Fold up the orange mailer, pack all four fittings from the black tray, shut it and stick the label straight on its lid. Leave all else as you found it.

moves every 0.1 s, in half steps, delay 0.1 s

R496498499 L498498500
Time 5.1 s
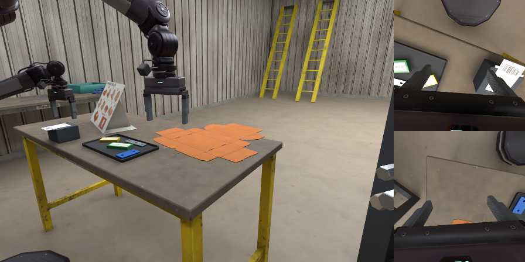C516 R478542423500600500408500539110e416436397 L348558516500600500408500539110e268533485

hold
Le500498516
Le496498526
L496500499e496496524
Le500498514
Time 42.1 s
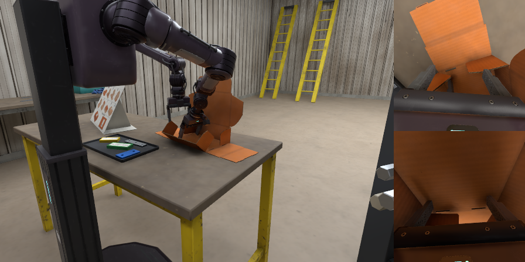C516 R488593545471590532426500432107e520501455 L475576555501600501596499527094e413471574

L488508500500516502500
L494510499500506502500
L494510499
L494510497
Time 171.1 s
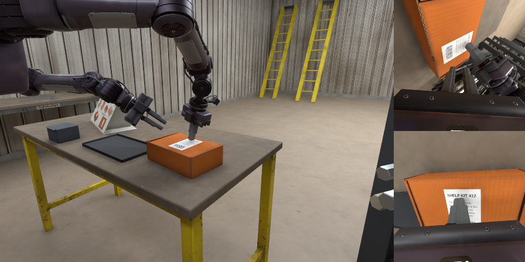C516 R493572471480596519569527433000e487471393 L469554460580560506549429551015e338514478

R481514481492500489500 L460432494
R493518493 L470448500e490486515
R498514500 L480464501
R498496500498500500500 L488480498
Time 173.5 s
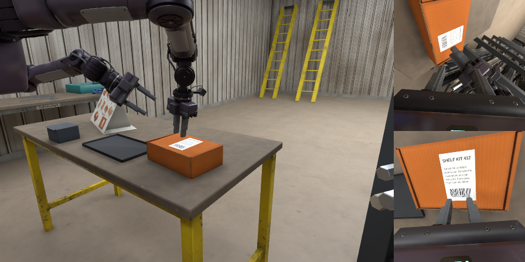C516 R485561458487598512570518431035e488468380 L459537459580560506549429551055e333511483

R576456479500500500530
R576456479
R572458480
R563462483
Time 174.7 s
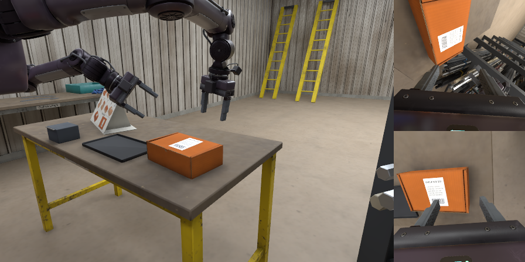C516 R514545452487598512571518431079e487465379 L459537459580560506549430551080e333511483

hold
hold
hold
hold
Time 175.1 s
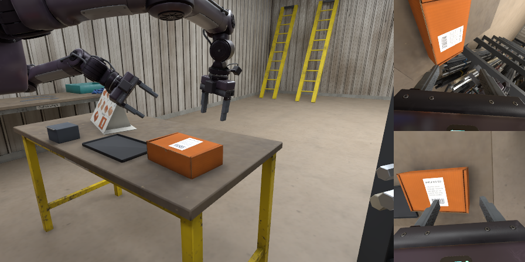C516 R514545452487598512571518431079e487465379 L459537459579560506549430551080e333511483

done
